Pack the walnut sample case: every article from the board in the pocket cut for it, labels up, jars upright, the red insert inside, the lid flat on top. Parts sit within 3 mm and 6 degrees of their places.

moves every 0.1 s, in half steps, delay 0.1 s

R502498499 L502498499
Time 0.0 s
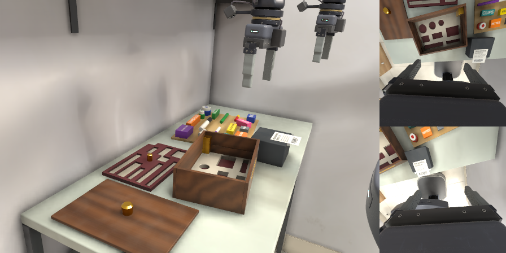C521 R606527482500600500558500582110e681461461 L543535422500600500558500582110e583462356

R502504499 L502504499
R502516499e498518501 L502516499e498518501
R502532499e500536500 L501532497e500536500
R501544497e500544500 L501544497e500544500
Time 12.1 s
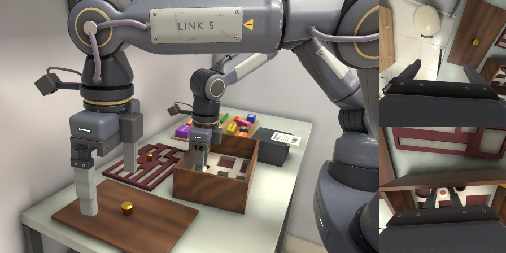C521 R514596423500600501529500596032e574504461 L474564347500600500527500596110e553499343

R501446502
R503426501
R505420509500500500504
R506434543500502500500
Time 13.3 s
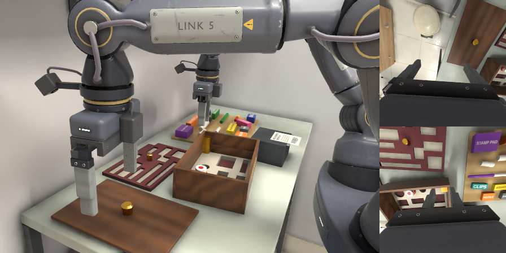C521 R516575465499600500533500594036e591496482 L474564347500600500527500596110e553499343

R508498612
R507498611500502500500
R507500613502504499500
R507500611
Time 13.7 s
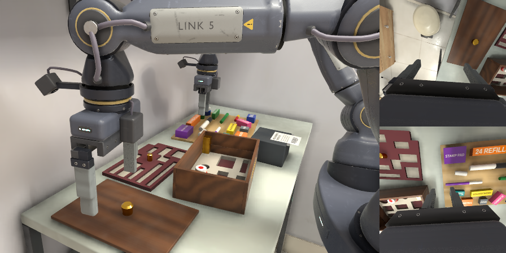C521 R517575490500600500534501594036e594498490 L475564347500600500527500596110e553499343

R507500611501502502500
R507500611501502502500
R506502609500504500500
R506506609
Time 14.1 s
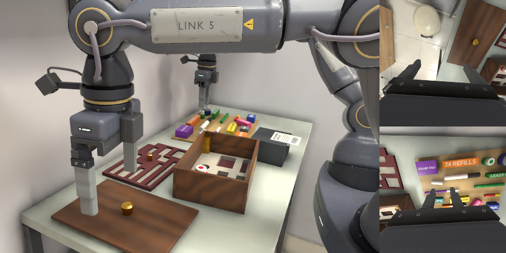C521 R518575514499600500536500593036e593503497 L475564347500600500527500596110e553499343

R507512611
R508520608502502499500
R507530602
R507544583501504502500
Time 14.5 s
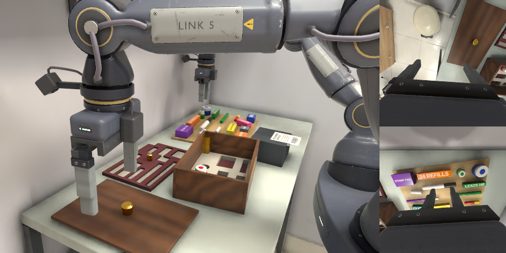C521 R520579538500600500538500593036e588513504 L475564347500600500527500596110e553499343

R506552567
R504546537
R502536515
R501516502
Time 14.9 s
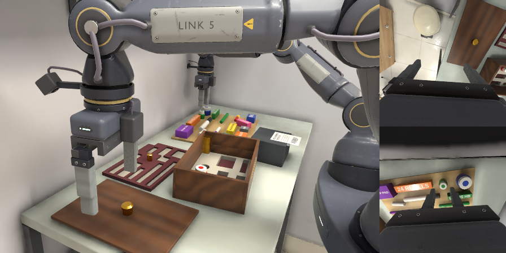C521 R520590551500600500539500592036e586521509 L474564347500600500527500596110e553499343

hold
hold
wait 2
R502500499
R502502499
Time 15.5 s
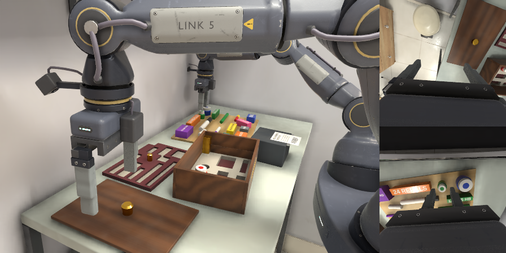C521 R520591551500600500539500592036e586521509 L475564347500600500527500596110e553499343

R501512497499502498500
R501520497e495516508
R502522499e498514508
R502516499500500500482e498510504
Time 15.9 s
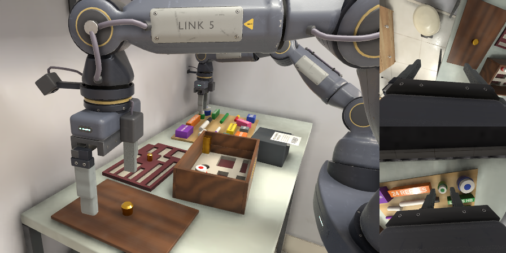C521 R520594550500600500540500592036e586523510 L474564347500600500527500596110e553499343

R502510499
R502506499
hold
hold
